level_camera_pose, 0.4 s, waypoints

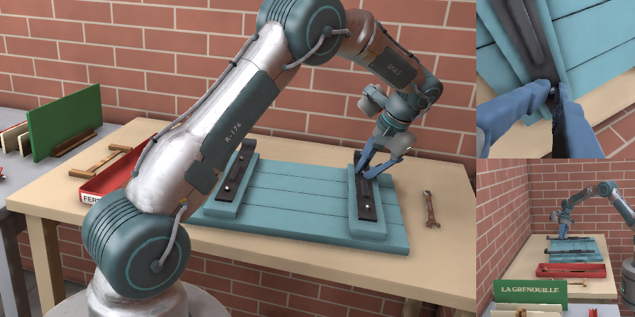R 323 461 995, -25 92 29, -62 -38 69, 11. Base. Camera 518, 2 41 91, 100 -4 0
R581615499475592529438462569011 B500500500

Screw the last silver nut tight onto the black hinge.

R581617499501592539504461592010
